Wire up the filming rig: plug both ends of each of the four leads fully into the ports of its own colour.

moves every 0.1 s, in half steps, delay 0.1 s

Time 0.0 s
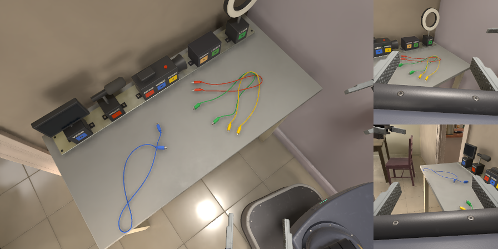C569 R610655321404507472471487595110e695589300 L535648254511507599599492489110e586598171

hold
B502502501
B506509503
L500500500 B512518507
R494500500 L494502500 B518527510
B523534513
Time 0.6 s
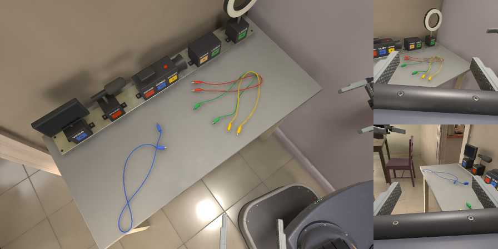C569 R599655322405507469469487594110e685589303 L525648253509507599599492492110e580598172

B528541515
B531546517
B535553520
B536556521
B537557521
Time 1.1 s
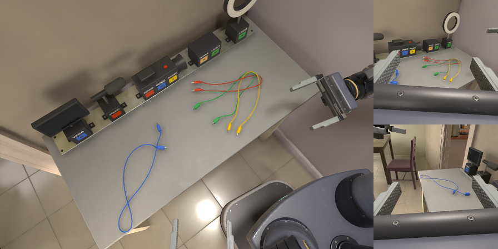C569 R560655324407507463462487592110e650589311 L491648251502507600600492498110e553598173

B538557521
B538557521
B536554521
B532549519
B530545517
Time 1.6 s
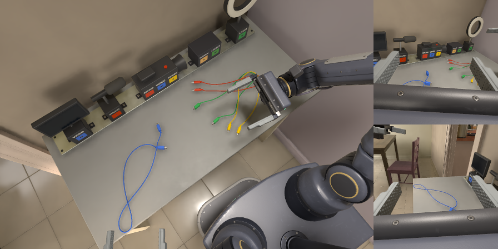C569 R519655323411507456455487589110e609589317 L456648245495507600599492506110e523598172

B526538514
B521530511
B515523509
B509514505
hold
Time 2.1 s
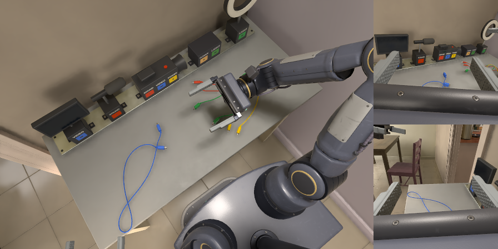C569 R501655322412507453453487587110e588589319 L440649242492507599599492509110e508598171

hold
hold
hold
hold
hold
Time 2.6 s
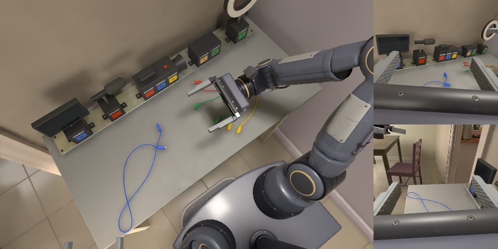C569 R502655322412507453453487587110e588589319 L441648242492507599599492509110e508598171

hold
R496508500503496498460 L503510512495500496460
R489520502510490497460 L503524528490498492460
R481532507515482494460 L503542549483496487460
R475542508518478492500 L501554562478496483500
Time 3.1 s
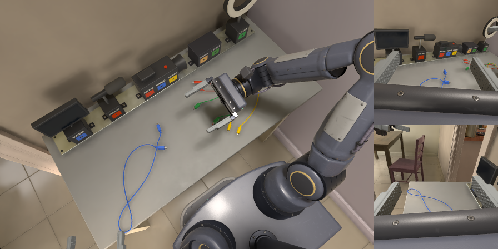C569 R499659323416512448446483583097e585590322 L441653247491514599599487511109e505595174

R471548510522476490460 L503562572474496480500
R471552510523474489460 L505566576472494479460
R471552510525472488461 L507568575471494478460
R471552510523474489500 L506566573472494477471
R469552511524474490500 L507568575472494477500
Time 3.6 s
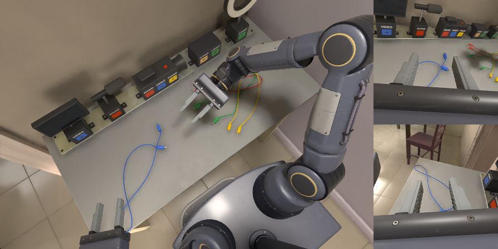C569 R490674326434535433425474560030e572596331 L442673270493542590593470522037e489588186

R471552510524474490500 L508568577471494478500
R472550512523474489500 L507566575472494479500
R473550513523474489500 L506564573473494478500
R473552513524472490500 L507560568474496480500
R473550513524474490500 L507550559478496483500
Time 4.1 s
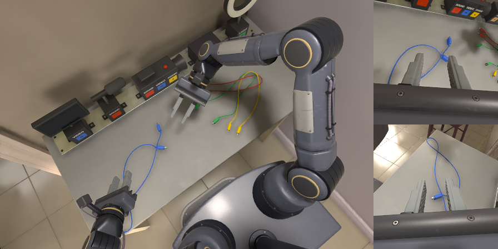C569 R482689330457555429410471533030e556603335 L444690289500565576585460535037e470584212

R472550512526474489500 L505536544484496489500
R473550513525474488500 L505524527490496492500
R473550513523474489500 L503510512495498496500
R473550513524474490500
R472550516524474490500
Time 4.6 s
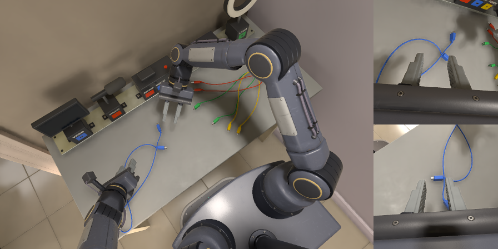C569 R475701333478572434403476506030e540612335 L444695294502570572582458539037e466585224

R473550518524472490500
R472550516523472489500
R472548516524474490500
R472548519524474490500
R472548519524474490500
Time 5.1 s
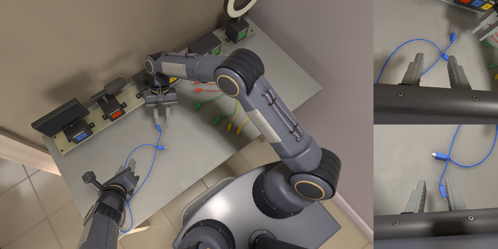C569 R467716339503587451404489475030e523624330 L444695294502570572582458539037e466585223

R475544517522476490500
R477540516520478491500
R485528514515484494500
R491518508510490497500
R497508502506496499500
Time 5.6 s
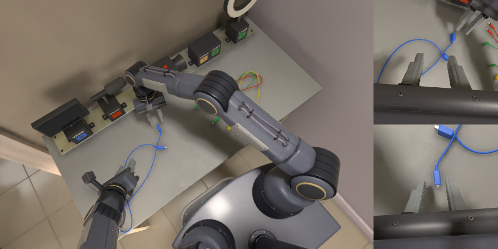C569 R462724342515592465408500460030e513636326 L444695294502570572582458539037e466585223

R502502499503498501500
hold
hold
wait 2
R503496501 L504498500
R504496500 L506496499
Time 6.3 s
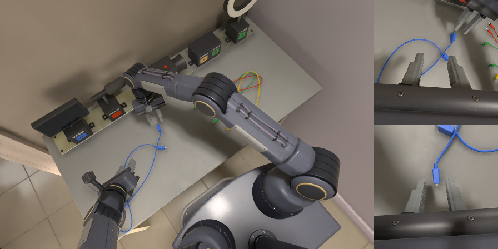C569 R462724342515593466409500459030e513636325 L444695294502570572582458539037e466585223

hold
hold
hold
R503512498
R502524496500502500500
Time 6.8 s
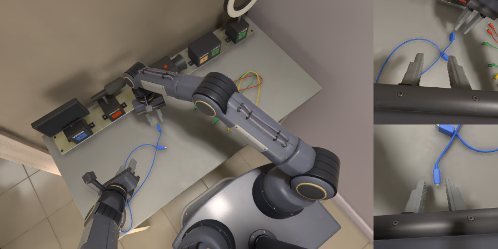C569 R462726342515593466409500459030e513636325 L445695294502570572582458539037e466584223

R504536495
R502542496
R502536496 L502498499
R502524499
R502510499
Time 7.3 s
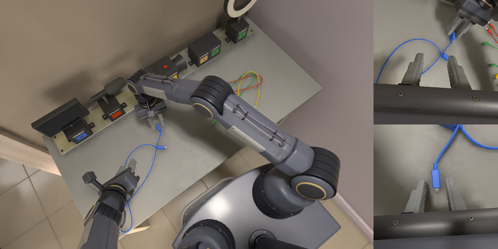C569 R462735342515593466408500460030e511641326 L445695294502570572582458539037e466584223

R502502499
R502498499
R502498499500500500470
hold
hold
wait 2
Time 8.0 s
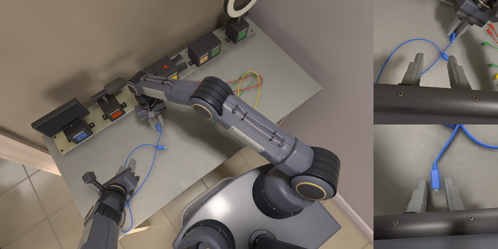C569 R462735341515593466408500460012e511642326 L445695294502570572582458539037e466584223

hold
hold
hold
R502480499
R501460497499500503500
R494438490498500508500
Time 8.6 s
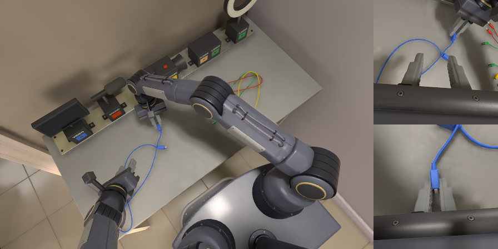C569 R461729341514593465408499460011e512639326 L445695294502570572582458539037e466584223

R488430479493500516500
R479446468488498523500e525452499
R475468461485498530500e524464505 L503500501
R470480457485498534500 L501504502502500496500
R469480458484500535500 L498506501506500490500
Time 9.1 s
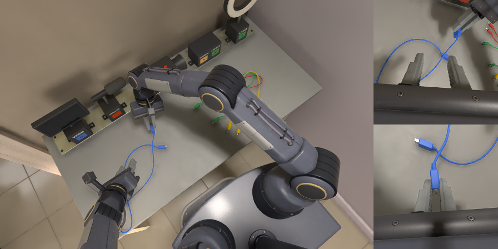C569 R454719332492589455413472460011e518627326 L445695294503569573581455539037e466585224

R469480455484500535500 L495512503509500481500
R469480455484500535500 L492518507511500475500
R471478459485498534500 L491524512514500473500e450532573
R471478459485498534500 L494528517515500470500
R473478462485500530500 L499534531512500477500
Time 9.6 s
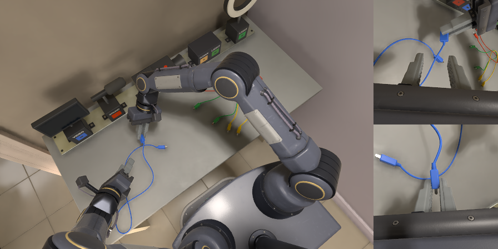C569 R447714322468577444425443465011e526624332 L442701297517558579569435533037e455592239

R477482465486500527500 L507536544508500486500
R485486474492500521500 L510530541505500493500
R491490484495500515500 L510520529
R498492492497500506500 L505508513
hold
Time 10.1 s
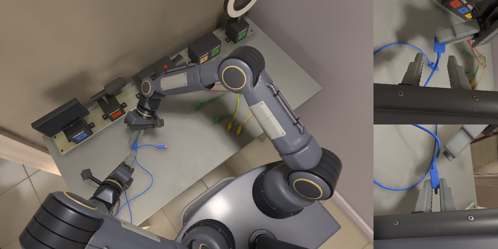C569 R442711316456566439436429470011e529625337 L444708306521554582564429530037e448600250

hold
hold
L505502509
L511506519499500498500
L512510525
L513512527
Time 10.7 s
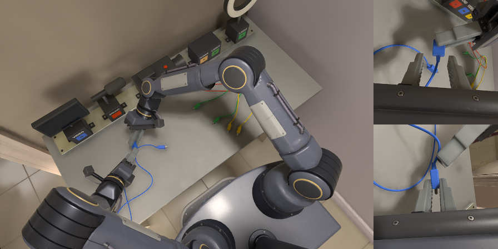C569 R442711316457566439436430470011e529625337 L445710310522554581563429530037e448601253

L511510523502500499500
L508508518
hold
L504500502
hold
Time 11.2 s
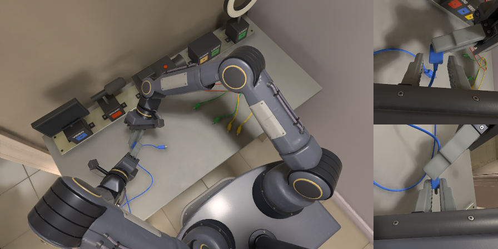C569 R442711316457566439436430470011e529625337 L446711313522553582563428530037e447603256

L502498499500500500463
L502498499
hold
hold
hold
hold
